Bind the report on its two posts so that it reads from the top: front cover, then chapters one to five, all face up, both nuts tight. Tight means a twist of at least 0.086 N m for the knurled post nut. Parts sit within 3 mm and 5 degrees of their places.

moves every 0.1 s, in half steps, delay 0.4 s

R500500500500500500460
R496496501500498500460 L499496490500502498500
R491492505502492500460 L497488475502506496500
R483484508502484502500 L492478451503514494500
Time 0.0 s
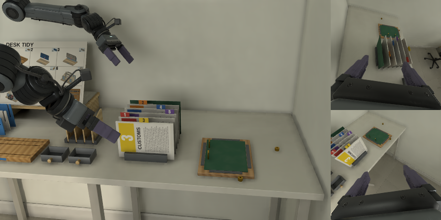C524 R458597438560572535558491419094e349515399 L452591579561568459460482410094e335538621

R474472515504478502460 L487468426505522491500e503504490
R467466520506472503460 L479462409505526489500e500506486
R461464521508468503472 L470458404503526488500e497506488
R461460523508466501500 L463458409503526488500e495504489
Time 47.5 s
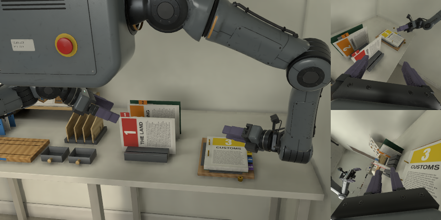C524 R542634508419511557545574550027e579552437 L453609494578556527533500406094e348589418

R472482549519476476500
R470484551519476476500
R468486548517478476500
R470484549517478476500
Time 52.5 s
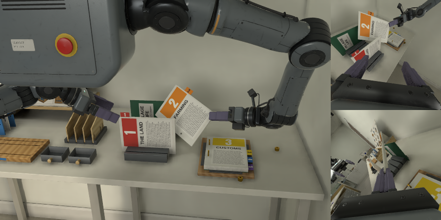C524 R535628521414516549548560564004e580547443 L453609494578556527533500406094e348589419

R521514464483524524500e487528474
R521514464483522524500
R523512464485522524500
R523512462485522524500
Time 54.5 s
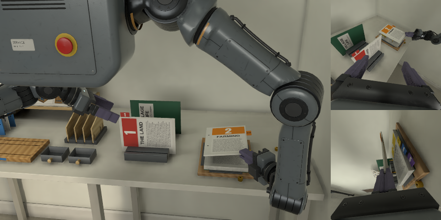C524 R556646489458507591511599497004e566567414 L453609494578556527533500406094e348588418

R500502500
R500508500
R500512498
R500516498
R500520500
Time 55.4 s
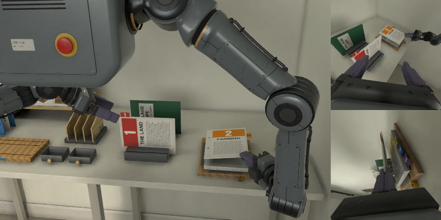C524 R557649489458507591511599498004e562572414 L453609494578556527533500406094e348588418

hold
hold
hold
R498498500500500502515
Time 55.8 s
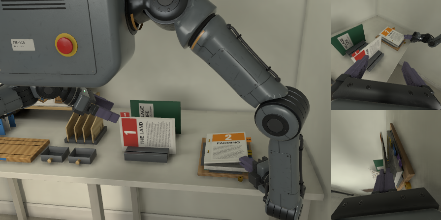C524 R556654489458507591511599498004e558576415 L452609494578556527533500406094e348588418

R498498500500500502513
hold
hold
R500500500
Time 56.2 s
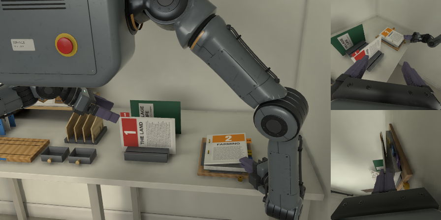C524 R557654489458507591511599497004e558576415 L453609494578556527533500406094e348588418

hold
R502500496
R507498491
R512494481500500498500
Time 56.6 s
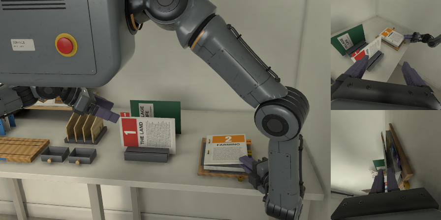C524 R556654489458507591510599497017e558576414 L453609494578556527533500406094e348588418

R518490470502498496500e496496479
R518476470505494495509e503486476
R509460479509488489500e518468482
R499450496512482481500
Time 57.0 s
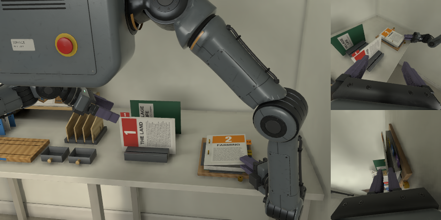C524 R557653487458507591511599497017e558576413 L452609494578556527533500406094e348588418

R485454508515478478500
R473462519517478478500
R465474526517476476500e533466524
R460480527517474476500
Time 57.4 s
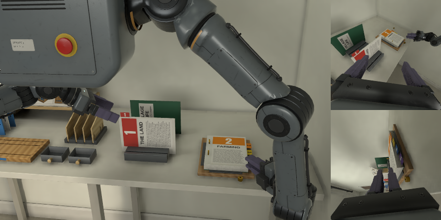C524 R560647482453506588518598503017e562570410 L452609494578556527533500406094e348589419

R462480528517474476500
R462480528517476476500
R463482526517476476500
R463484524515476476500
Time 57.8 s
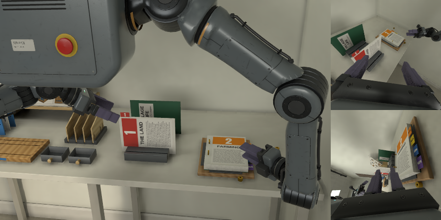C524 R554639486439505579533592520026e570562416 L452609494578556527533500406094e348588418

R465482526515476476500
R465482526515476476500
R465484526517476476500
R465484526517476474500
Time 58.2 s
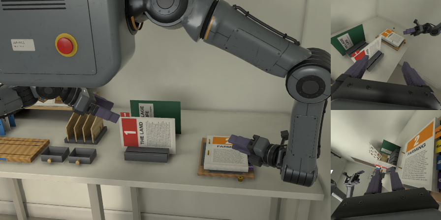C524 R545635492426508567544581539026e576554425 L453609494578556527533500406094e348588418

R465484526515474474500
R467482526515474476500
R467482526517476476500
R465484524517476474500
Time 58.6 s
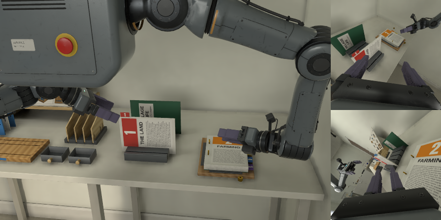C524 R537632498417514555549566557026e581544431 L453609494578556527533500406094e348588418

R465486524515474474500
R467484526515474476500
R467484526517476476500
R467486526517476476500
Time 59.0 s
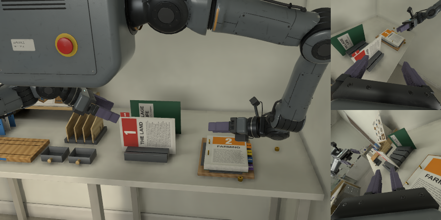C524 R529628504412524541548549573026e583537435 L453609494578556527533500406094e348588418

R467486526515476476500
R468486528515476474500
R468490528517476476500
R466498528517476476500
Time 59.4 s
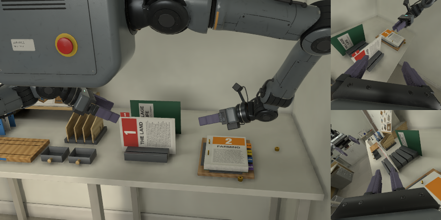C524 R521625509411536529540530587026e584535438 L453609494578556527533500406094e348589418

R464512530515476478500
R462524528510480481500
R459532521508488487500
R458534513505494493500
